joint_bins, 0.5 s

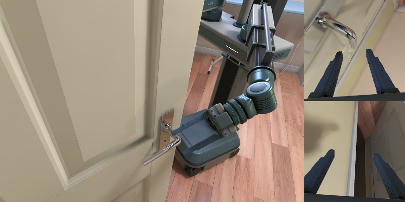R joints -16 20 20 0 -54 0, 608 -14 1072, 56 16 -81, -26 96 0, 80. L joints 42 132 132 57 -55 -31, 755 585 1160, 89 -13 -44, -16 81 -56, 48. Torso joints 777. Camera 1001 853 1602, -37 -66 -65, -89 45 4

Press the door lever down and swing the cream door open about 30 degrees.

128 128 128 128 128 128 255 141 114 114 134 120 118 152 128
